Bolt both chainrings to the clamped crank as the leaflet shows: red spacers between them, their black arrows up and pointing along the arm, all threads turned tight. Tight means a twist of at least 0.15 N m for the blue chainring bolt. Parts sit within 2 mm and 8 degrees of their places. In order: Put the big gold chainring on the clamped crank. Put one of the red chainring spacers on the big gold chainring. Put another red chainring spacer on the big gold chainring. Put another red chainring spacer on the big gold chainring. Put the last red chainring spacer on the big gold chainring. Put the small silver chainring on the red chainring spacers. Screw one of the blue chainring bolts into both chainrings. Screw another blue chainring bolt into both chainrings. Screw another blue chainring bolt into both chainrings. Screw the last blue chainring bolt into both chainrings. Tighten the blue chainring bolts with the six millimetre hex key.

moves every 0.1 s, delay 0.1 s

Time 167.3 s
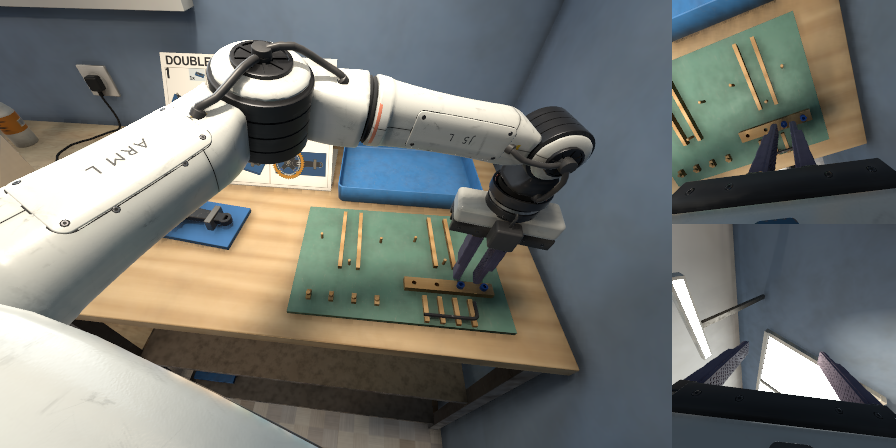C548 R535371306459468585515590541128e560465226 L561614320500600501596500471022e487534316 E522548

L499516499499499501500
L500517499
L500514499500500500500
L500509499
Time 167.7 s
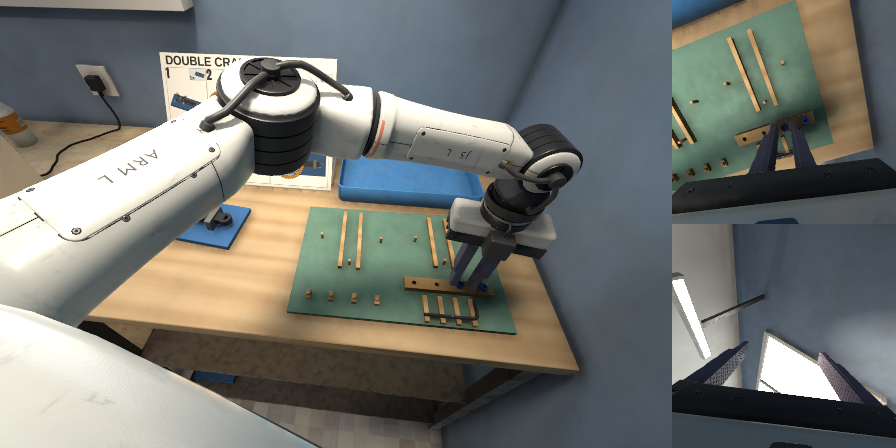C548 R535371306459468585515590541128e560465226 L561620320499600500596500472022e487537315 E522548

L500504499
hold
L500500500500500500485
hold
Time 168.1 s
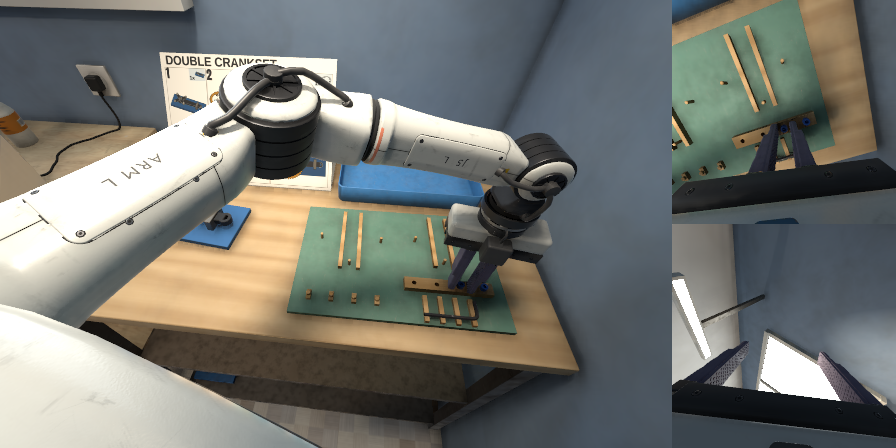C548 R535371306459468585515590541128e560465226 L561622320500600500596500472022e488538316 E522548

hold
hold
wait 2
L500490501
L499478501
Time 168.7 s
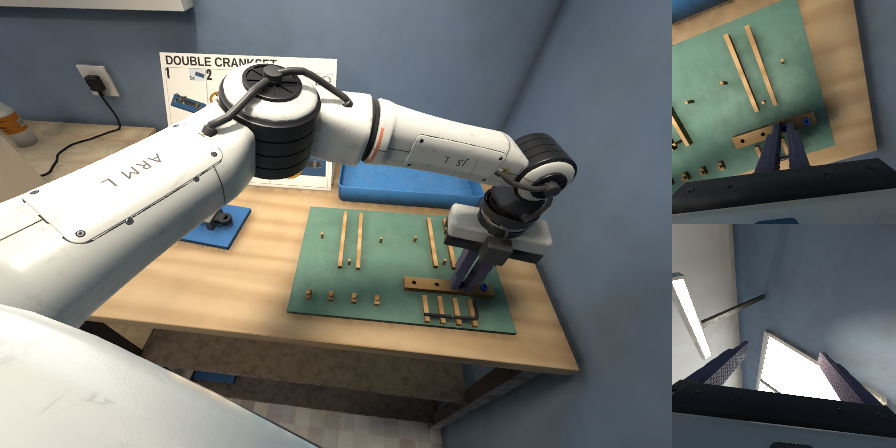C548 R535371306459468585515590541128e560465226 L561622320500600500596500472012e488538316 E522548

L492466502
L483461504500499500500
L471467507499492500500
L459478509499486501500
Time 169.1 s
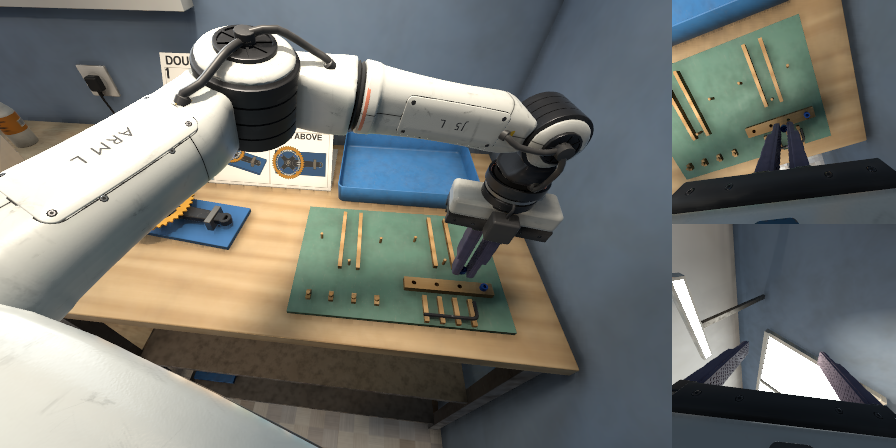C548 R535371306459468585515590541128e560465226 L557608321500600501596500473011e482530318 E522548

L453489512499485501500e455485514
L450497513499485500500
L448500512499485501500
L448500512500486501500
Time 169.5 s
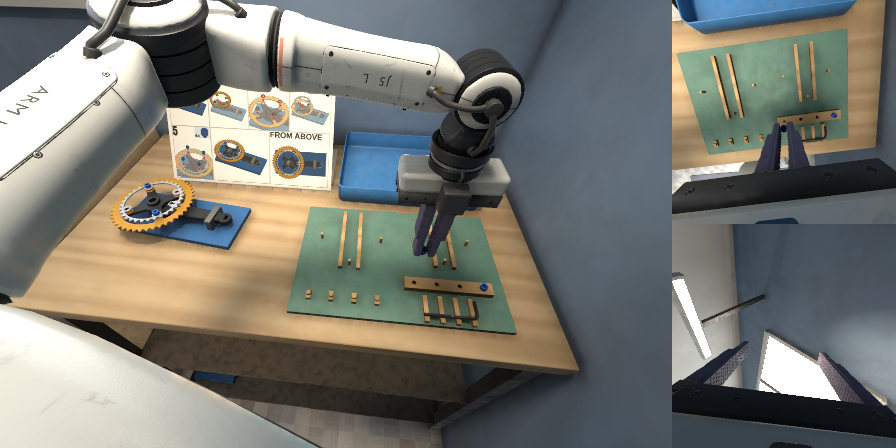C548 R535371306459468585515590541128e560465226 L537602326501600500600499494011e462524325 E522548

L449500512500486501500
L449500513499486501500
L448500513499486501500
L448501513500486501500
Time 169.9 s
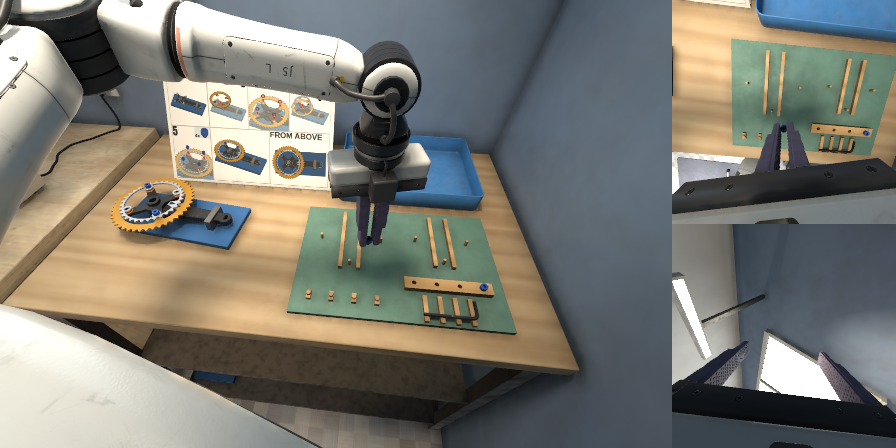C548 R535371306459468585515590541128e560465226 L514602332501600500599499516011e440522326 E522548

L449500513500486501500
L449499512500486501500e456500486
L449500512500486501500e457501484
L449500513500486501500e459504482
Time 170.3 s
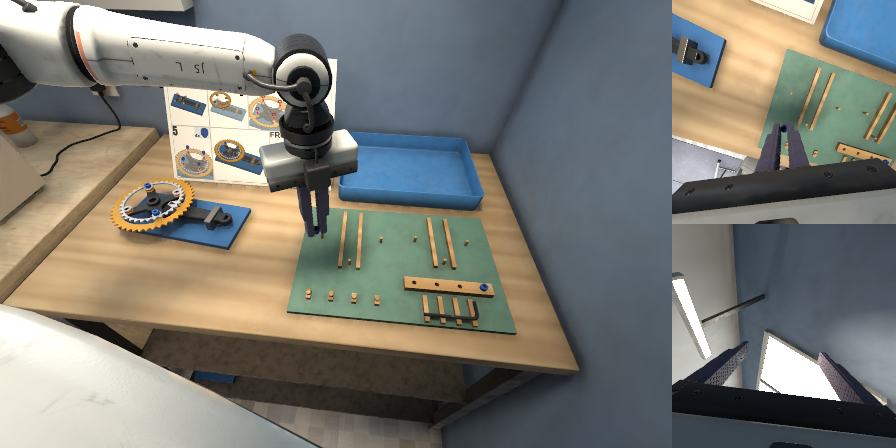C548 R535371306459468585515590541128e560465226 L491602337501600500593499538011e418523321 E522548

L449500513499486501500e461506480
L449499513500486500500
L449500512500486501500
L449500512500486501500
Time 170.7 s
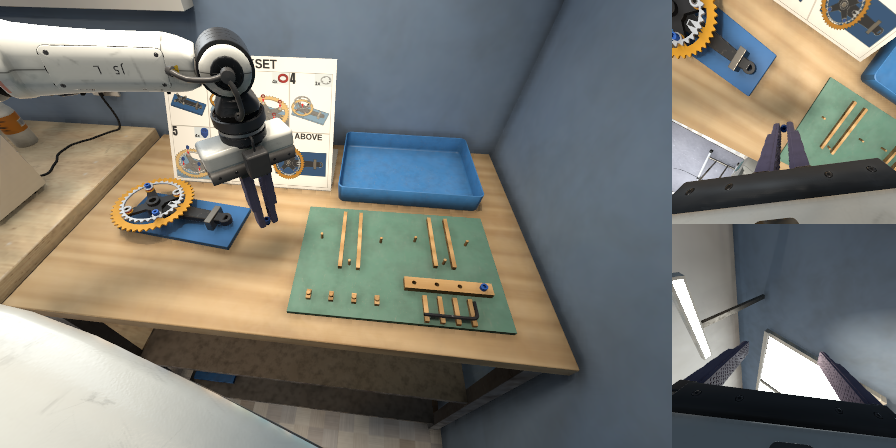C548 R535371306459468585515590541128e560465226 L468602343501600500582499557011e400526312 E522548

L450499513500486501500
L449499513500486501500
L449500513500486501500
L449500513500486501500
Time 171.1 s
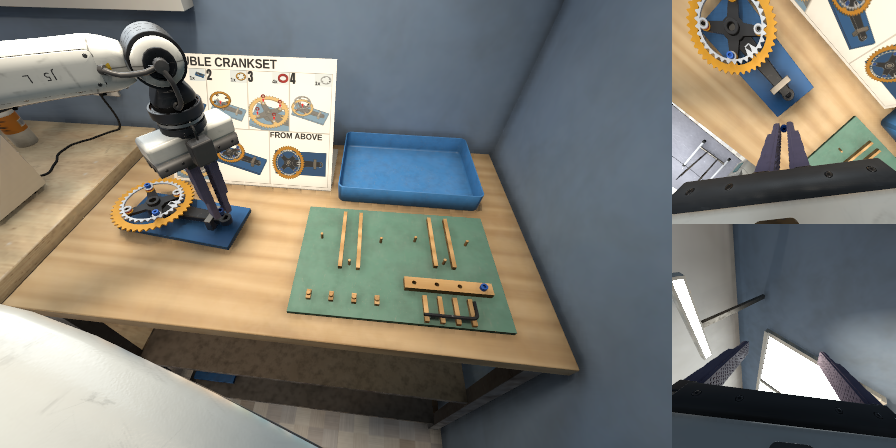C548 R535371306459468585515590541128e560465226 L446602348500600500568500573011e387531301 E522548

L449500513500486501500
L449500513500486501500
L449500512500486501500
L449500512501486501500
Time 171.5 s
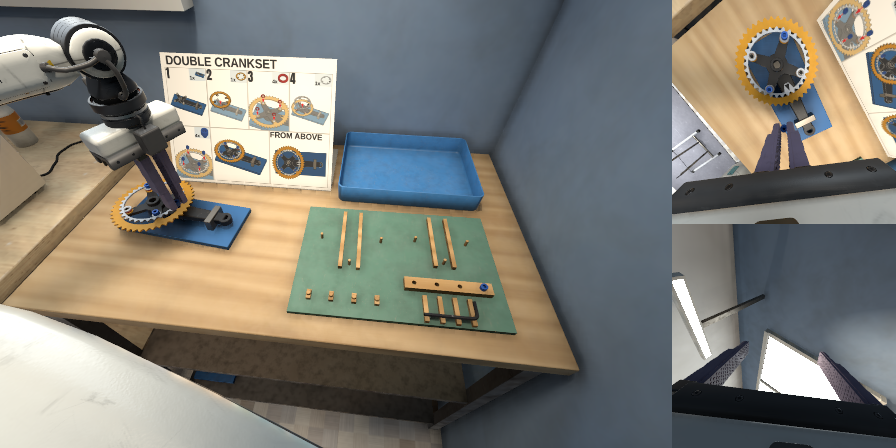C548 R535371306459468585515590541128e560465226 L423601354500600499550500587011e380535293 E522548

L449499513501486501500
L450500513500486500500
L455503511500486500500
L464506509501486501500
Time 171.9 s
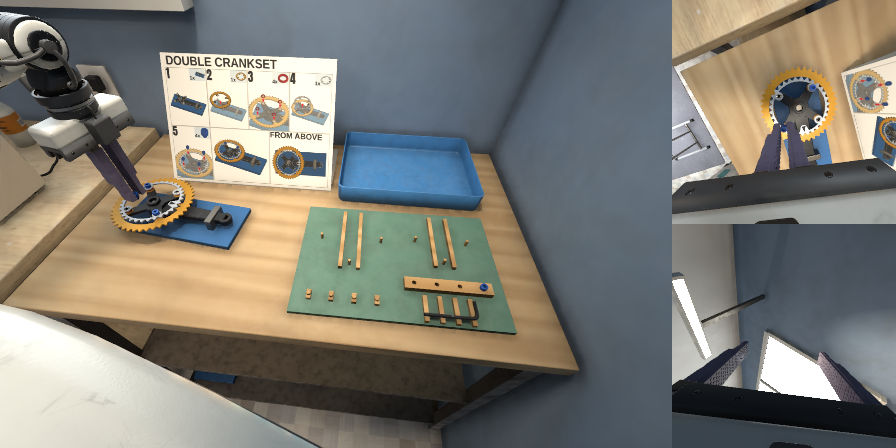C548 R535371306459468585515590541128e560465226 L400601360501600499530500595011e378537289 E522548

L480508506501488502500
L493509502500491501500
L499507501500495500500
L500504501
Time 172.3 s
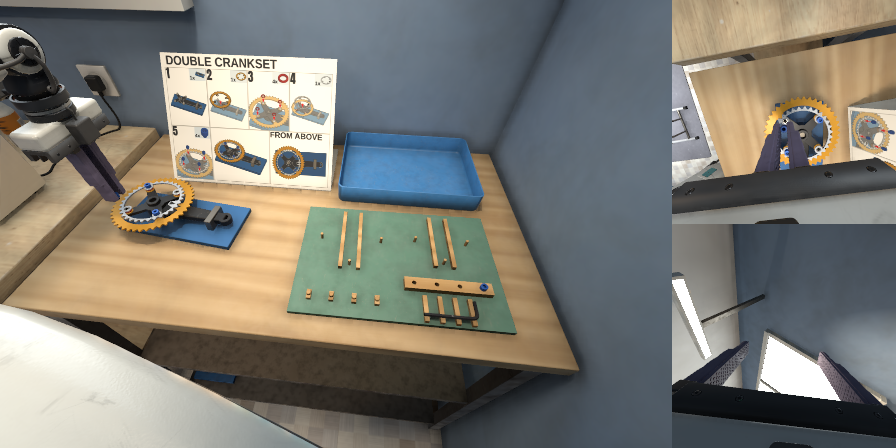C548 R535371306459468585515590541128e560465226 L390605362500600500512500599011e378538288 E522548

L500503500
hold
hold
hold
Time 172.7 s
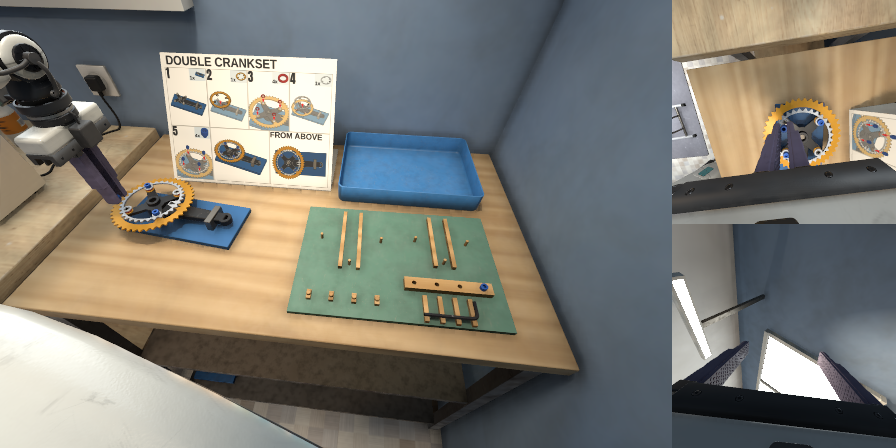C548 R535371306459468585515590541128e560465226 L390606362500600500511500599011e378538288 E522548

L501506501
L501511501
L501512501
L500509501
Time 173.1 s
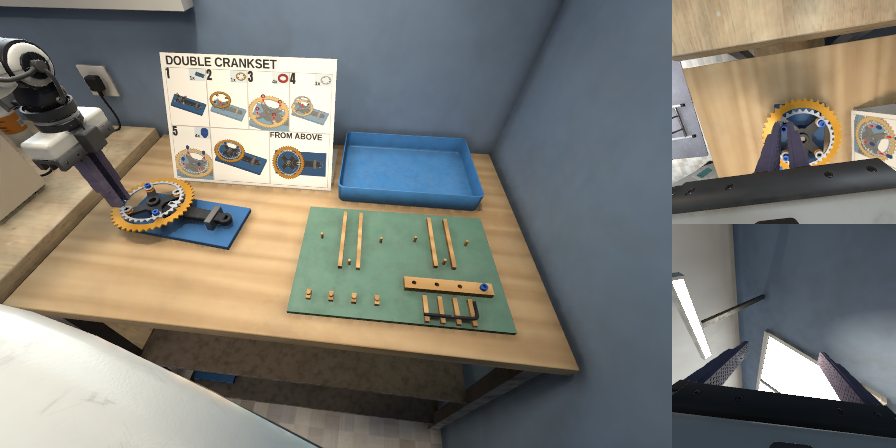C548 R535371306459468585515590541128e560465226 L390609363500600500511500599011e378538289 E522548

L500506500
L500504500
L500503500
L500503500
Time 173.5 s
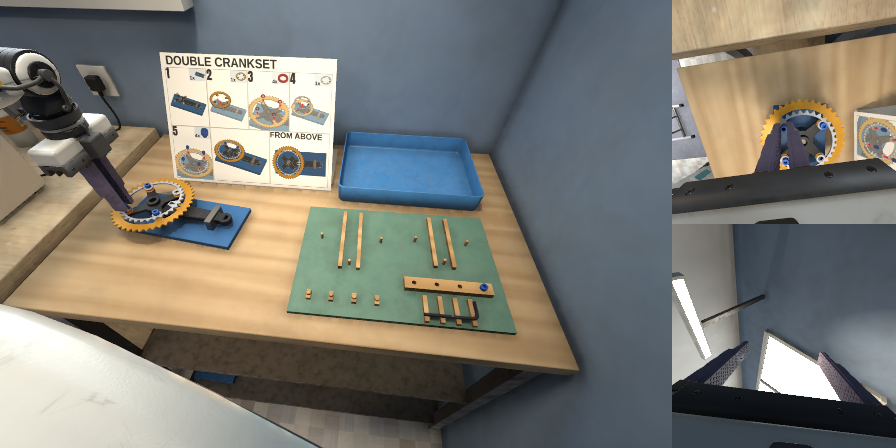C548 R535371306459468585515590541128e560465226 L390612363500600500511500599011e378538289 E522548

hold
hold
L501501500500522500500
L501501500500545500500
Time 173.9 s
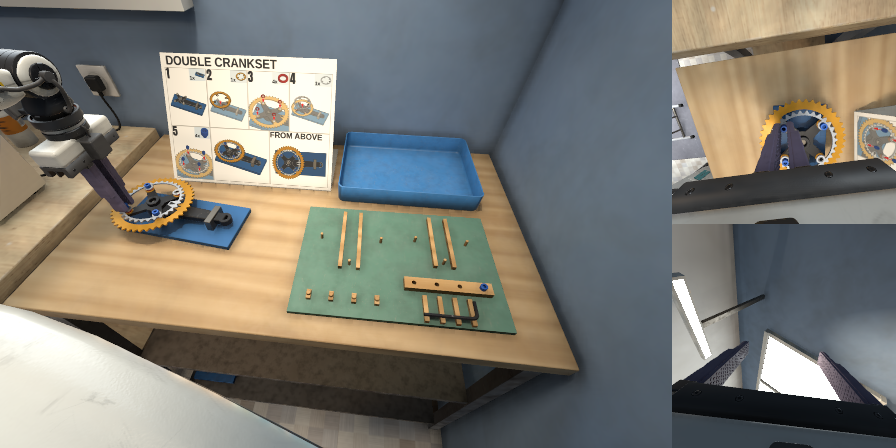C548 R535371306459468585515590541128e560465226 L390612363500600500515500599011e378538289 E522548

L500501500500552500500
L500501500500553500500
L501501500500553500500
L501501500500552500500
